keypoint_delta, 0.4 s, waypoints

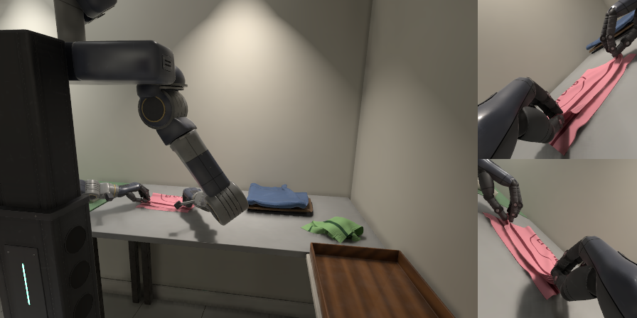R -227 453 1117, -30 79 54, -39 -62 69, 0, tips 15 54 118, 18 59 125, 4 57 124, -13 53 121, -28 55 109. L -427 455 1171, 48 79 39, -61 61 -50, 0, tips 15 -48 121, 16 -61 126, 4 -57 125, -12 -52 122, -28 -54 109. Base. Camera 1259, 0 21 98, 100 -2 0

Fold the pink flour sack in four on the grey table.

R500501498498500499498500499t505517489i502480491m501492496r500500500l500500500 L499500496498501502498501502t505475485i504523491m501509495r500500500l500499500 B499500500
